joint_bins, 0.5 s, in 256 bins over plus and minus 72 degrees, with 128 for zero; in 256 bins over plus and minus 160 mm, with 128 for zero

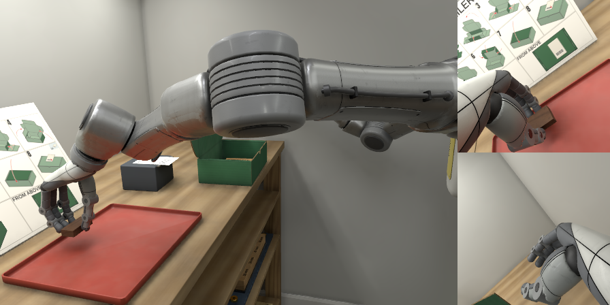R joints 45 34 -7 83 58 -47 66, 862 -258 1039, 37 89 -27, 92 -38 0, 37, tips 14 25 134, 25 77 135, 6 78 135, -11 78 131. L joints 76 79 -91 89 65 -44 60, 739 525 906, 2 0 -100, -96 -28 -2, 24, tips 15 -28 134, 25 -68 136, 7 -68 135, -12 -68 132. Torso joints 634. Base. Camera 87 921 1226, 55 -79 -26, -83 -56 -4

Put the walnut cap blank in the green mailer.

128 128 128 128 128 128 128 89 128 128 128 128 128 128 128 128 128 128 128 128 131 129 129 130 130 124 127 22 128 128 128 128 128 128 128 128 128 128 128 128 128 128 128 128
